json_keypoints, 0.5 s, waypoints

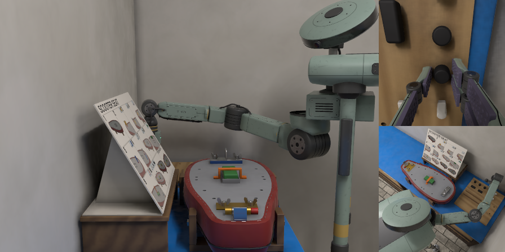R 865 -29 33, 1 0 -100, 93 36 1, 30. Base. Camera 68 1431 451, 39 -91 -15, -92 -39 -2
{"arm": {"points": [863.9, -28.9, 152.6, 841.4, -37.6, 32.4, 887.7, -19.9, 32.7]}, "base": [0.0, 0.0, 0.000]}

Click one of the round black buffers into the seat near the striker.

{"arm": {"points": [863.8, -28.9, 152.7, 850.4, -34.1, 32.6, 878.7, -23.3, 32.7]}, "base": [-0.3, 0.0, 0.000]}
